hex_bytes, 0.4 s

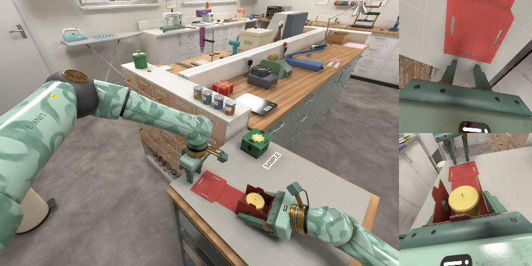R 149 503 288, -75 43 51, 56 0 83, 80. L -19 506 402, -7 100 4, -55 0 -84, 40. Base. Camera 537, 0 62 78, 100 0 0

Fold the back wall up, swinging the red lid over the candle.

8008008008008008004C285280B7FC80381F81BA31800800800
